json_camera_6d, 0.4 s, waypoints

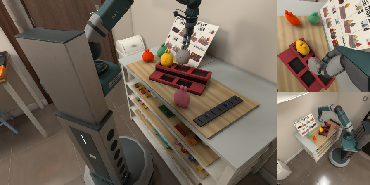R 281 -286 969, -20 97 10, 40 -1 92, 10, tips 15 33 124, 20 58 124, 4 58 125. Base. Camera 1440, -9 -77 -63
{"arm": {"position": [0.281, -0.286, 0.969], "rotation": [-0.894, -0.225, 0.388, 0.401, -0.012, 0.916], "gripper": 0.010, "thumb": [0.015, 0.033, 0.124], "index": [0.020, 0.058, 0.124], "middle": [0.004, 0.058, 0.125]}, "base": [0.000, 0.000, 0.000]}

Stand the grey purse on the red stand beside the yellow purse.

{"arm": {"position": [0.288, -0.271, 0.979], "rotation": [-0.888, -0.225, 0.401, 0.416, -0.020, 0.909], "gripper": 0.000, "thumb": [0.015, 0.045, 0.120], "index": [0.020, 0.053, 0.122], "middle": [0.005, 0.053, 0.123]}, "base": [0.000, 0.000, 0.000]}
